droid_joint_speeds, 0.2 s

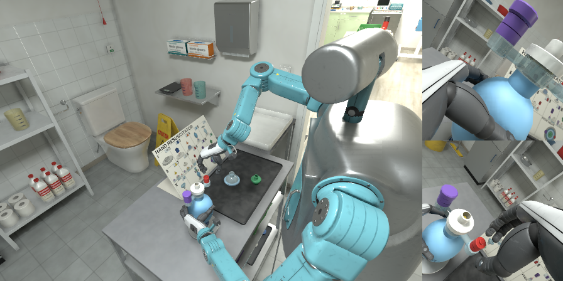R joints 103 28 -113 120 49 -72 100, 443 -72 309, 0 1 -100, 100 8 1, 37, tips 15 21 124, 23 73 125, 6 73 125. L joints 21 20 -54 73 24 12 88, 484 -5 154, 18 -97 -18, -98 -18 0, 96, tips 16 13 123, 21 -97 125, 5 -101 125. Torso joints 423. Base. Camera 147 556 936, 34 -75 -57, -93 -37 -7

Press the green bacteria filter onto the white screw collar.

[-0.07, 0.52, -0.22, 0.55, -0.31, -0.33, 0.50, 0.61, 0.000, 0.000, 0.000, 0.000, 0.000, 0.000, 0.000, 0.000, 0.000, 0.00, 0.01, 0.01, 0.02, 0.00, -0.02, 0.00, 0.14, 0.000, 0.000, 0.000, 0.000, 0.000, 0.000, 0.000, 0.000, 0.000, -0.004, 0.000, 0.000, 0.00]
